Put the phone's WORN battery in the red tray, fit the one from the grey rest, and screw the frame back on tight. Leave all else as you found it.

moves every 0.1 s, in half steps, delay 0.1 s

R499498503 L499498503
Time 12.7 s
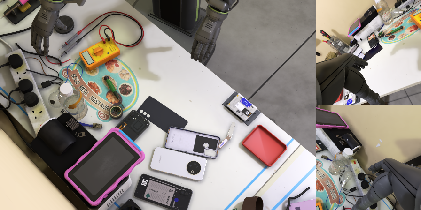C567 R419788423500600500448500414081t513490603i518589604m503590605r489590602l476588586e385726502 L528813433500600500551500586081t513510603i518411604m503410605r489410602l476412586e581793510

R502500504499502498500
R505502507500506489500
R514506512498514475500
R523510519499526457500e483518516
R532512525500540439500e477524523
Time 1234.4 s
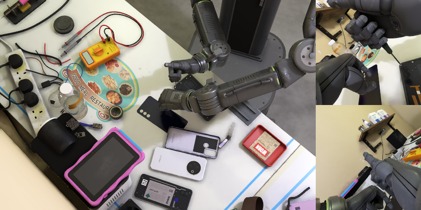C567 R505813397473494404405484528000t559578567i519536549m505534543r490533539l477530541e518819505 L501836393480598507592521468006t513474604i513447605m506463563r492466555l482467550e598779404

R537498511500396500500e334466565
R537500515500394500500
R536500519500392500500
R534502525500392500500
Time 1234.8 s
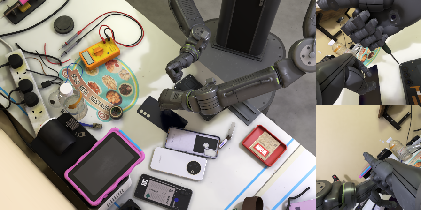C567 R513812398532493405406484470000t559578567i519536549m505534543r490533539l477530541e490812514 L501836393480598507592521468006t513474604i513447605m506463563r492466555l482467550e597779404

R527506528501398502500
R514510522503428503500
R504510514
R502506506503484501500
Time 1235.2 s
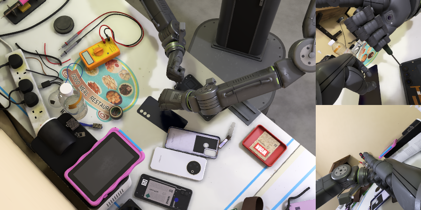C567 R518813402575493434434483427000t559578567i519536549m505534543r490533539l477530541e469799511 L501836393480598507592521468006t513474604i513447605m506463563r492466555l482467550e598779404

R503502503
R503502501500498500500
R501504502
hold
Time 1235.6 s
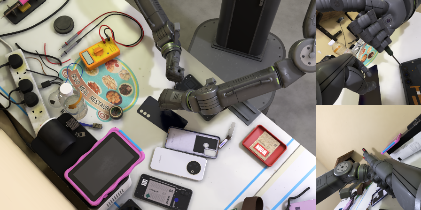C567 R518814403577493437437484424000t559578567i519536549m505534543r490533539l477530541e468798510 L501836393480598507592521468006t513474604i513447605m506463563r492466555l482467550e598779404

hold
R503498501
R503494501
hold
R501494502
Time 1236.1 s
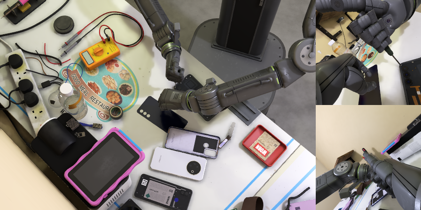C567 R518814403577494437437484424000t559578567i519536549m505534543r490533539l477530541e468798510 L501836393480598507592521468006t513474604i513447605m506463563r492466555l482467550e597779404

R501494502
hold
R503498501
R503502501
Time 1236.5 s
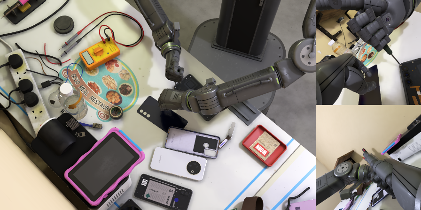C567 R518813403577494437437484424000t559578567i519536549m505534543r490533539l477530541e468798510 L501836393480598507592521468006t513474604i513447605m506463563r492466555l482467550e598779404

hold
R503504501
R503504501
R503504501
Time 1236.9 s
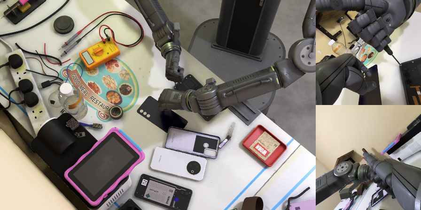C567 R518814403577493437437484424000t559578567i519536549m505534543r490533539l477530541e468798510 L501836393480598507592521468006t513474604i513447605m506463563r492466555l482467550e598779404

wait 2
R501502502
hold
R499506503
R499508503500502500500
R498510501500508500500
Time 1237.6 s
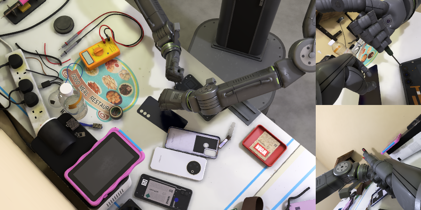C567 R518814403577494437437483424000t559578567i519536549m505534544r490533539l477530541e468798510 L501836393480598507592521468006t513474604i513447605m506463563r492466555l482467550e597779404

R497508497499518498500
R495508493499530498500e546536517
R494508492499538498500
R492508490499542498500
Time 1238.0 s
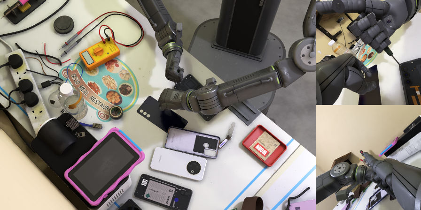C567 R517814402569494428428483432000t559578567i519536549m505534544r490533539l477530541e475803513 L501836393480598507592521468006t513474604i513447605m506463563r492466555l482467550e597779404

R490508491499546498500
R488508492498546496500
R488506492498548496500
R486506493498548496500
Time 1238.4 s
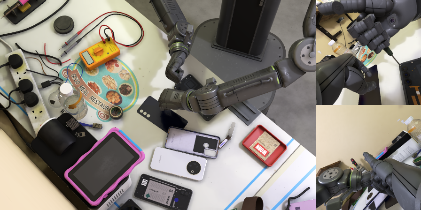C567 R515814399549495413413483453000t559577567i519536549m505534544r490533539l477530541e488811515 L501836393480598507592521468006t513474604i513447605m506463563r492466555l482467550e597779404

R487508495499548498500
R486508497499548498500
R486508497499546498500
R484508498497546497500e569520473
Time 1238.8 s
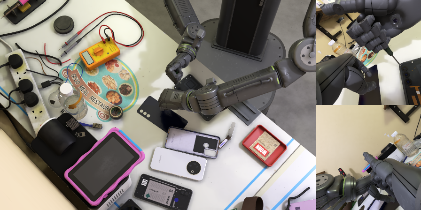C567 R511814398523495403404483478000t559577567i519536549m505534544r490533539l477530541e502816514 L501836393480598507592521468006t513474604i513447605m506463563r492466555l482467550e597779404

R484508498497546497500e555516466
R485506500497548497500e543512458
R485508500497548499500e546510455
R486508502497548499500
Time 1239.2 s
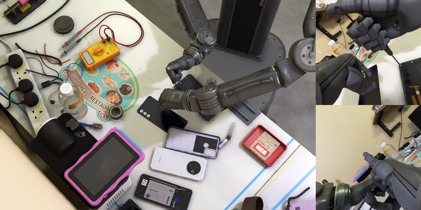C567 R508814397496495400402483505000t559577567i519536549m505534544r490533539l477530541e511818508 L501836393480598507592521468006t513474604i513447605m506463563r492466555l482467550e597779404

R486508504497546499500e568506461
R489506505497540499500e563502465
R491506504497534499500
R493506503496522500500
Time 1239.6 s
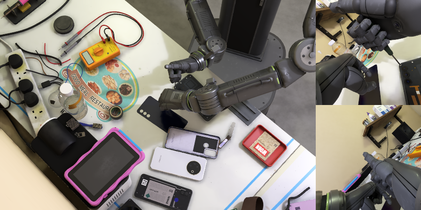C567 R505814397471495404406483530000t559577567i519536549m505534544r490533539l477530541e521819502 L501836393480598507592521468006t513474604i513447605m506463563r492466555l482467550e597779404

R497506503496512500500
hold
hold
hold
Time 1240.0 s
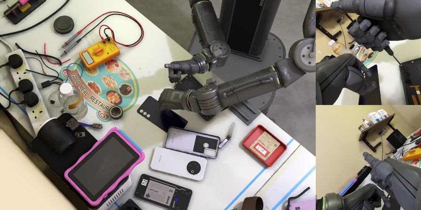C567 R504814397464495407408483536000t559577567i519536549m505534544r490533539l477530541e523819500 L501836393480598507592521468006t513474604i513447605m506463563r492466555l482467550e597779404

R500500500
R498494501
R498490501
R501488502
R501490502
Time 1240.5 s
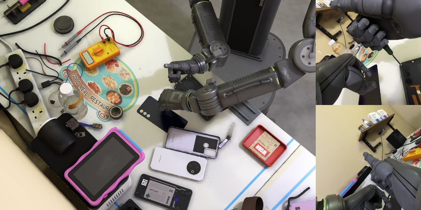C567 R503813397464494407408484537000t559578567i519536549m505534544r490533539l477530541e523819500 L501836393480598507592521468006t513474604i513447605m506463563r492466555l482467550e598779404

hold
hold
hold
R512496502500466500500
R524496501500430500500e399494560
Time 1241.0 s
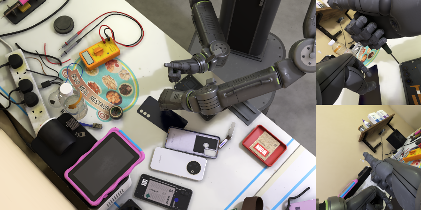C567 R504813397465494407408484536000t559578567i519536549m505534544r490533539l477530541e522819501 L501836393480598507592521468006t513474604i513447605m506463563r492466555l482467550e598779404

R535496505500404500500e353482573
R537498511500396500500e334466563
R537500517500394500500e329448548
R537500521500392500500
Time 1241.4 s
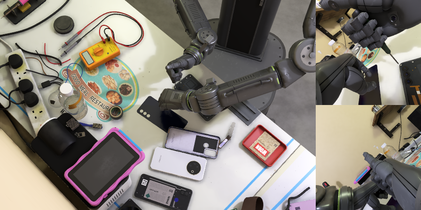C567 R511812397517493402403484484000t559578567i519536549m505534544r490533539l477530541e496814513 L501836393480598507592521468006t513474604i513447605m506463563r492466555l482467550e598779404

R532502525500392500500
R527506528501398502500
R514510522503428503500
hold
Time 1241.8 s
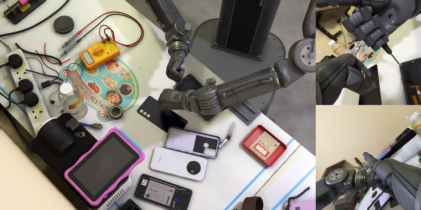C567 R518812402570492429429483432000t559578567i519536549m505534544r490533539l477530541e471800511 L501836393480598507592521468006t513474604i513447605m506463563r492466555l482467550e598779404

R500506506503486501500
R503504503
hold
R503504501
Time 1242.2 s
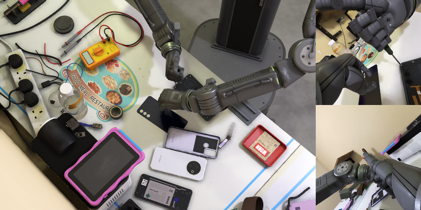C567 R518814403577493436436484425000t559578567i519536549m505534544r490533539l477530541e468798510 L501836393480598507592521468006t513474604i513447605m506463563r492466555l482467550e598779404

hold
hold
hold
R503496501
R501494502
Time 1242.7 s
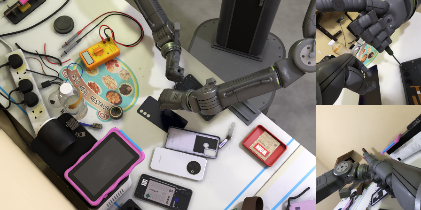C567 R518814403577494437437484424000t559578567i519536549m505534544r490533539l477530541e468798510 L501836393480598507592521468006t513474604i513447605m506463563r492466555l482467550e598779404

R501492502
hold
hold
hold
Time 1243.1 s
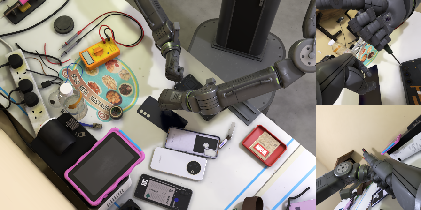C567 R518813403577494437436484424000t559578567i519536549m505534544r490533539l477530541e468798510 L501836393480598507592521468006t513474604i513447605m506463563r492466555l482467550e598779404

hold
R503500501
R503502501
R503504501
R503504501
R503504501
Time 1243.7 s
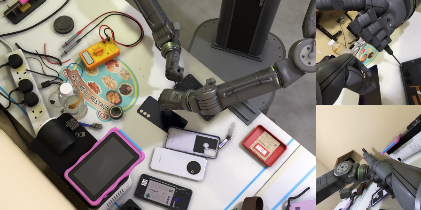C567 R518814403577493437436484424000t559578567i519536549m505534544r490533539l477530541e468798510 L501836393480598507592521468006t513474604i513447605m506463563r492466555l482467550e598779404

hold
hold
R501506502
R499508503
R498508501500508500500
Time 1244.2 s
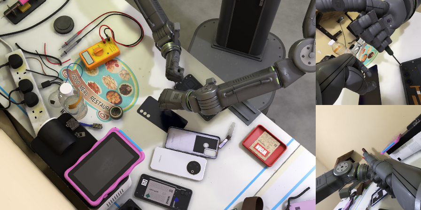C567 R518814403577494437437484425000t559578567i519536549m505534544r490533539l477530541e468798510 L501836393480598507592521468006t513474604i513447605m506463563r492466555l482467550e598779404

R497508499500518500500
R496508495499530498500e547536519
R492506492499538498500e561544520
R492506490499544498500e571546518
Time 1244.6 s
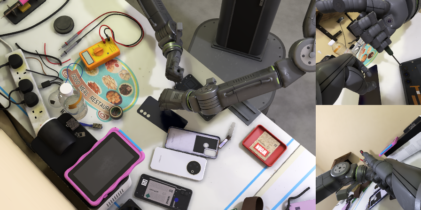C567 R517814402570494428429483432000t559577567i519536549m505534544r490533539l477530541e474803513 L501836393480598507592521468006t513474604i513447605m506463563r492466555l482467550e597779404

R490506491499546498500e578548515
R488506492499546498500
R488506492498546496500
R486506493498548496500
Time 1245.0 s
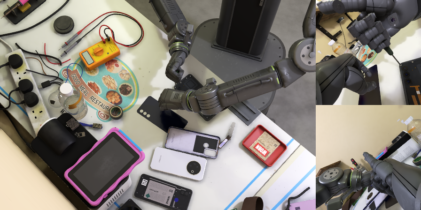C567 R515814400549495413414483453000t559578567i519536549m505534544r490533539l477530541e487810515 L501836393480598507592521468006t513474604i513447605m506463563r492466555l482467550e597779404

R487506495499548498500
R485508495499548498500
R486506497499548498500
R486506497499548498500
